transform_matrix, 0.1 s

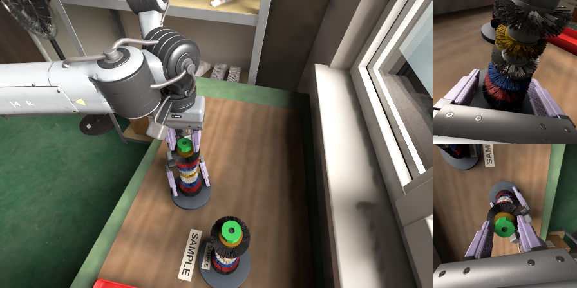R 337 -1 241, 0 0 -100, -95 -32 0, 45. L 341 -5 41, 60 -66 -46, -74 -67 0, 88. Base. Camera 516 -263 615, -23 60 -77, 92 38 2
right matrix: 0.316 -0.949 0.002 0.337 -0.949 -0.316 -0.001 -0.001 0.002 -0.002 -1.000 0.241; gripper: 0.045
left matrix: 0.305 -0.742 0.597 0.341 -0.337 -0.671 -0.660 -0.005 0.890 0.000 -0.455 0.041; gripper: 0.088
base: 0.000 0.000 0.000

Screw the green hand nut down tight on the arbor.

right matrix: 0.719 -0.695 0.003 0.336 -0.695 -0.719 0.000 -0.001 0.002 -0.002 -1.000 0.241; gripper: 0.022
left matrix: 0.327 -0.741 0.586 0.336 -0.361 -0.671 -0.648 -0.001 0.873 0.000 -0.487 0.030; gripper: 0.087
